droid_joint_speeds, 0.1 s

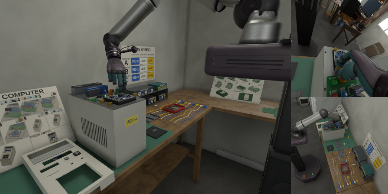R joints 2 62 26 76 3 71 -135, 491 170 274, 1 -1 -100, -86 51 -1, 7, tips 15 35 124, 24 55 126, 6 58 125, -10 43 56, -22 42 51. Torso joints 893. Base. Camera -26 614 422, 63 -73 -26, -76 -65 0

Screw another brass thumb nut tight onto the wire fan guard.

[0.36, -0.36, 0.01, 0.87, 0.99, -1.40, 0.71, 1.00, 0.019, 0.005, -0.008, 0.000, 0.000, 0.000, 0.000, 0.000, 0.000, 0.000, 0.000, 0.000, 0.000, 0.000, 0.000, -0.001, 0.000, 0.000, 0.00]
